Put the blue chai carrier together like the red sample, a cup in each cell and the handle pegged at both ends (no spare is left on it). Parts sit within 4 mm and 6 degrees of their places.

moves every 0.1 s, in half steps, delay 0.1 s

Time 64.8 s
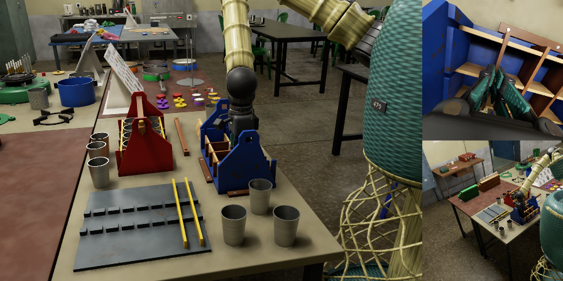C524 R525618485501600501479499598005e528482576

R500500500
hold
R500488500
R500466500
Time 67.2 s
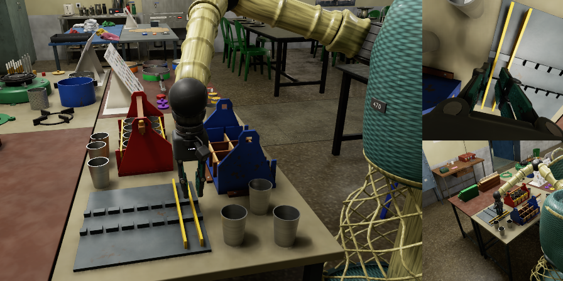C524 R492616439500600501402501480022e511506546

hold
R502500500
hold
R500510500
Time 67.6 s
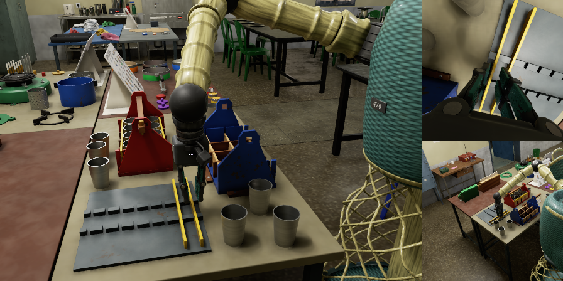C524 R492617439500600501402500479022e511507545

R502528500
R502538500
R500536500
R500524500
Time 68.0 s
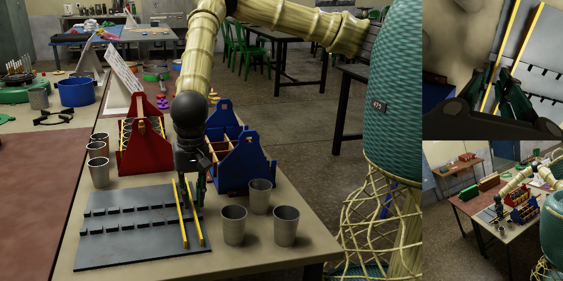C524 R492623439500600501402500479022e510510544

R500510502
hold
hold
R502500500
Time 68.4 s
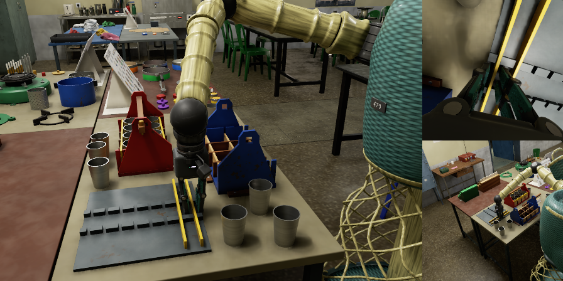C524 R492626439500600501402500479022e510511544

hold
hold
hold
R501500498
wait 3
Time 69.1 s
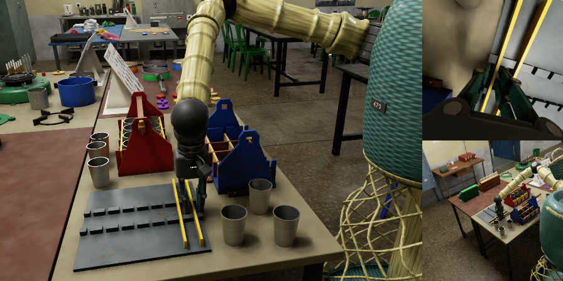C524 R492626439500600501402500479022e510512544

R500498500500500500478
hold
R500500500
hold
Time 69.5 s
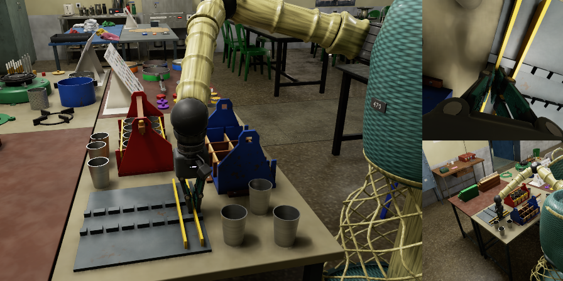C524 R492626439500600501402500479005e510511544

R500488500
R500470500
R505446513
R511430536
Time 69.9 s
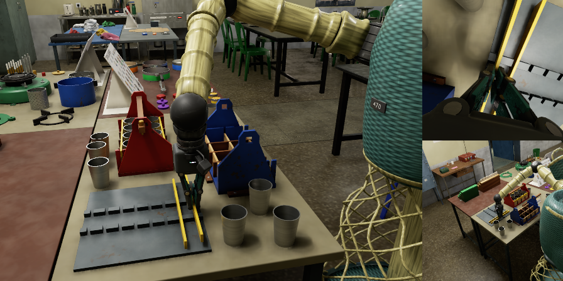C524 R492621439500600501402500479005e510510544

R514428567
R519444594
R522456610
R525462613
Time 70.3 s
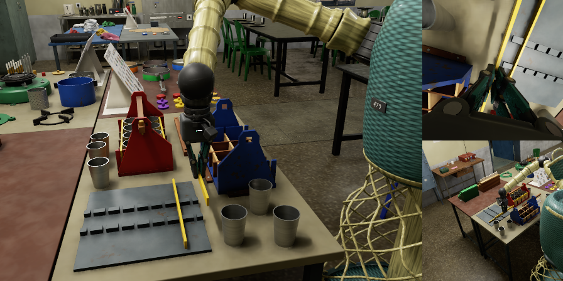C524 R496608456499600500402499479005e515500560

R526464615
R524466616
R523468612
R523472604
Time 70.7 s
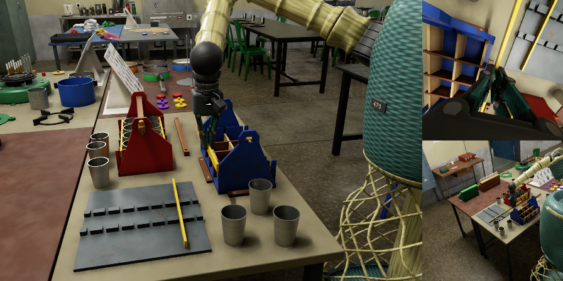C524 R501600481499600500402499479005e525496586

R520484582
R513500554
R505508528
R500506510
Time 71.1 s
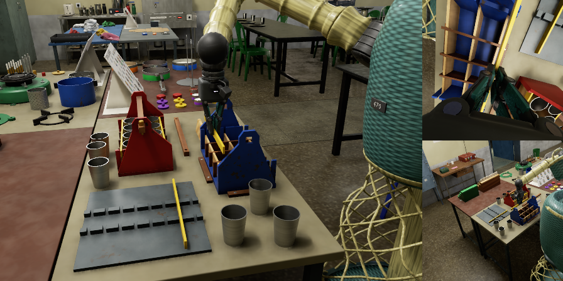C524 R505597497499600500402500479005e535496604

hold
hold
hold
R500508498498500499500e498514507
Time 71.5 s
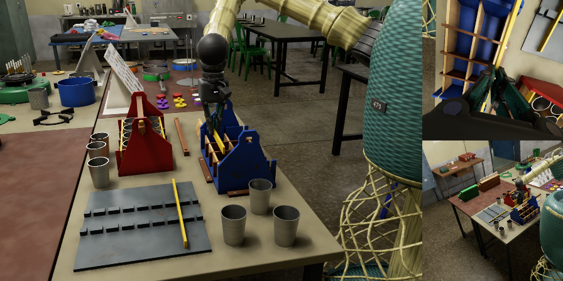C524 R505598498500600501402500479005e535496605

R500514498493500498500
R500514500
R501510504
R502520501502500501500
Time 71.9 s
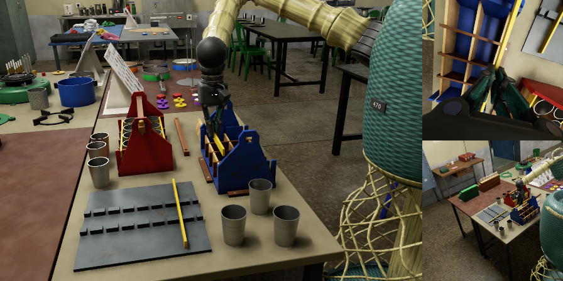C524 R505600498501600498402500479005e535499607

R503530497507500502500
R503526497
R501516498
R502508500
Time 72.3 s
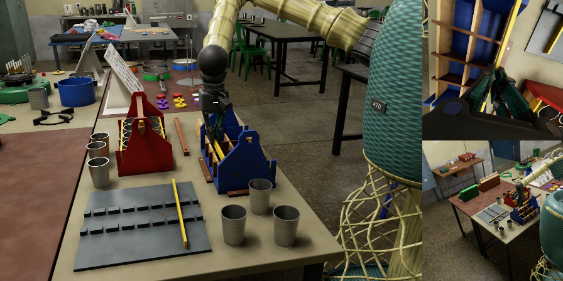C524 R505606497500600501402500479005e533500604

R500504500
R498504499
R495504497
R495506497
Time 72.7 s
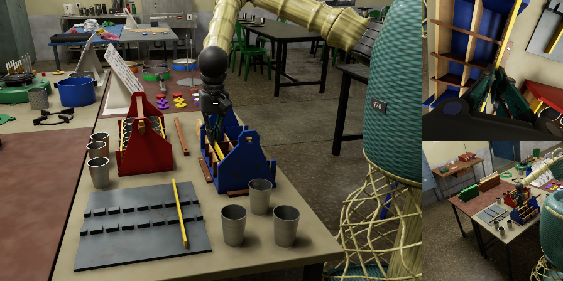C524 R505606497500600501402500479005e533500604

R496506499
R500512498
R501520498
R502524500500500500500
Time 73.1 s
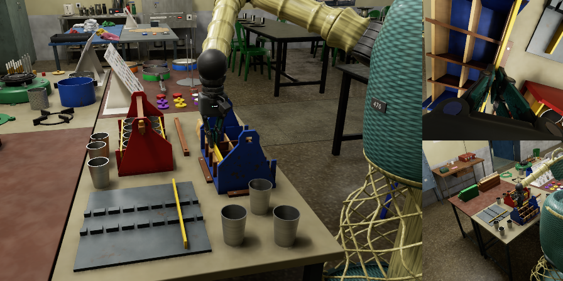C524 R505609497500600501402500479005e532501603

R502522500
hold
hold
R500502500500500500516
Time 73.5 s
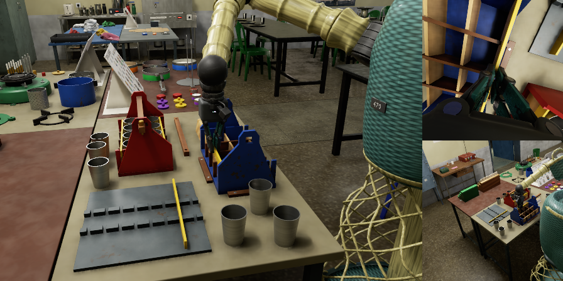C524 R505612497500600501402500479005e531503602

hold
hold
hold
R502496500
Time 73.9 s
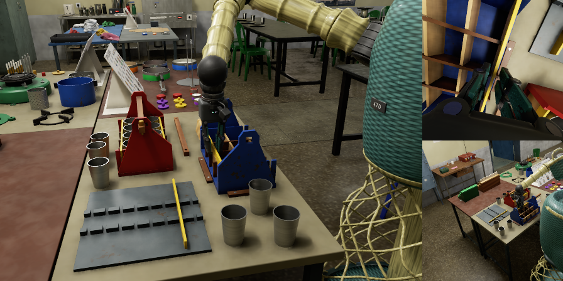C524 R505613497500600501402500479022e531503602

R502478500
R500456498
R499430496
R496418484
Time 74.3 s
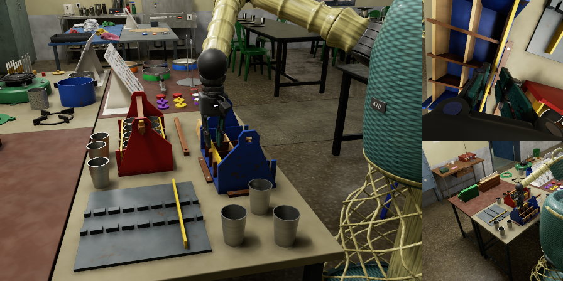C524 R505606497500600501402500479022e532501603

R483452447
R467498405e451492409
R458524387e438510387
R458530387
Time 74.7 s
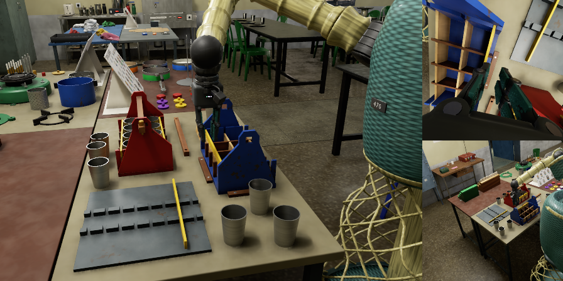C524 R499599483500600501402501479022e529495594

R463528390
R463530390
R461532388
R461534390
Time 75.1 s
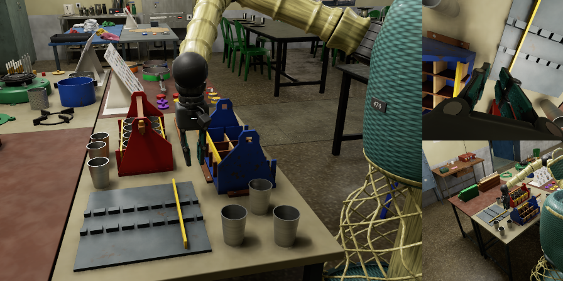C524 R491605459501600502402501479022e518499569

R466538401
R472544418
R482544449
R490538476
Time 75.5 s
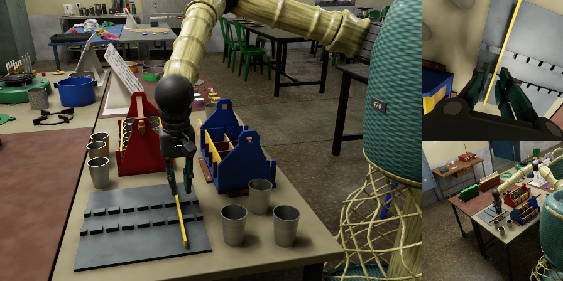C524 R484614439501600502402501479022e511506546

R498522492
hold
R500500500500500502500
hold
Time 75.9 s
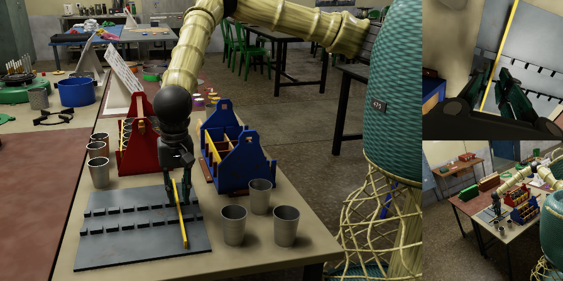C524 R483618437500600501402500479022e510510543

R500502500
R500518502
R500534502
R500538500
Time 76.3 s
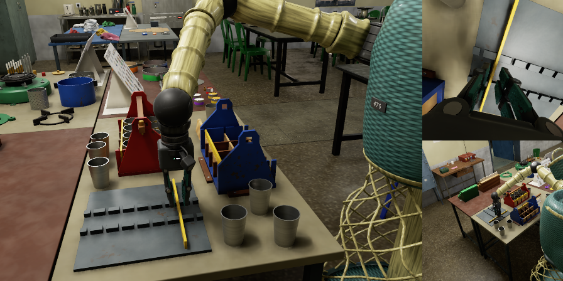C524 R483620437500600502402500479022e510510542

R500530498
R502516500
hold
R500500500
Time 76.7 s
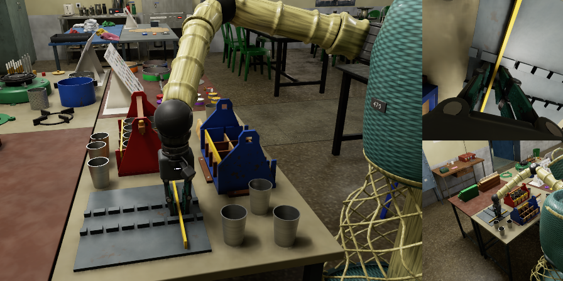C524 R483626437500600502402500479022e509514541

hold
hold
hold
R502500500500500500478
hold
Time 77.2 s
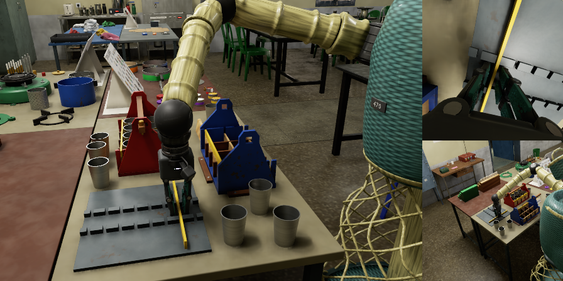C524 R483626437500600501402500479022e509514541

R500500500
hold
hold
hold
R500488500
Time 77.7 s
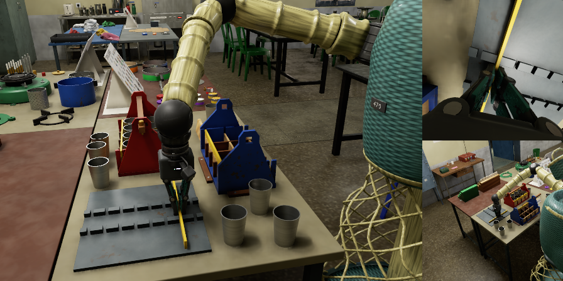C524 R483626437500600501402500479005e509514541

R500468500
R502438500
R504410501
R508392508
